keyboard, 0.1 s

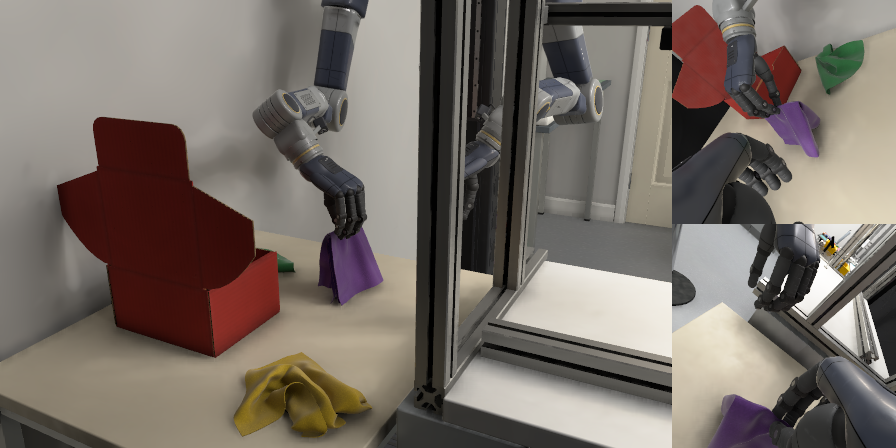R 6 424 1148, 4 100 -2, 88 -5 -48, 0, tips 16 42 123, 21 57 125, 4 57 125, -13 53 122, -27 55 109. L 197 407 1175, -8 100 -1, 96 9 26, 40, tips 15 -20 124, 21 -74 125, 4 -75 125, -13 -75 122, -28 -77 109. Base. Camera 549, -1 34 94, 100 3 0

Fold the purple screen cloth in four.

R> a2 r7 w1 e2 thumb 0 -1 0 index 0 1 0
